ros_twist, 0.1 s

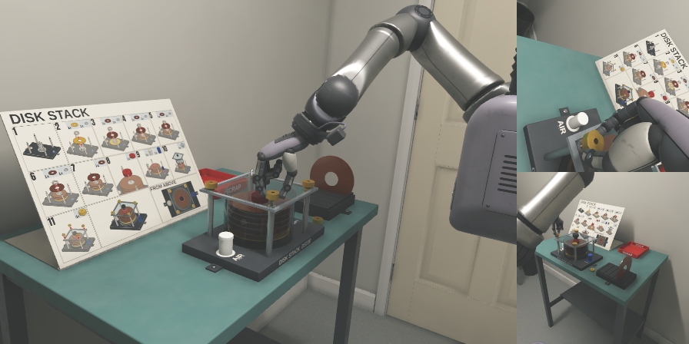R 410 111 149, 0 0 -100, 89 47 0, 10, tips 13 24 104, 13 56 105, 6 37 54, -8 34 49. Base. Camera 48 738 388, 52 -81 -27, -84 -55 5

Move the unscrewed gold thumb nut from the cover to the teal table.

twist: {linear: {x: 0.032, y: 0.080, z: 0.045}, angular: {x: 0.00, y: 0.05, z: -0.11}}
gripper: {position: 0.000}
thumb: {thumb_x: 0.000, thumb_y: 0.000, thumb_z: 0.000}
index: {index_x: 0.000, index_y: 0.000, index_z: 0.000}
middle: {middle_x: 0.000, middle_y: 0.000, middle_z: 0.000}
ring: {ring_x: 0.000, ring_y: 0.000, ring_z: 0.000}
cmd_vel: {linear: {x: 0.000, y: 0.000}, angular: {z: 0.00}}
